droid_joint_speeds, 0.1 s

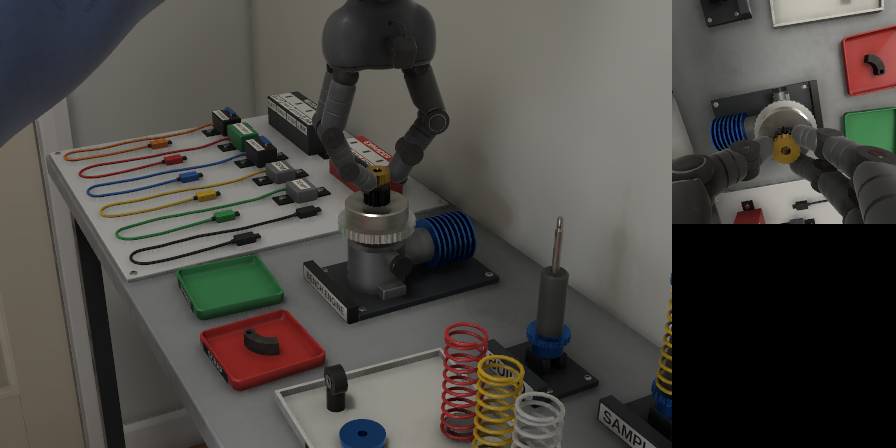R joints 130 -5 -102 98 -68 36 12, 573 281 143, 1 1 -100, -100 -8 -1, 14, tips 0 -20 176, 15 16 177, -15 17 178. Torso joints 454. Camera 421 -615 529, 11 89 -45, 99 -12 -1

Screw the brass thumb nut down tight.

[-0.14, 0.03, 0.14, -0.03, -0.20, -0.08, 1.83, 1.00, 0.000, 0.000, 0.000, 0.000, 0.000, 0.000, 0.000, 0.000, 0.000, -0.002]
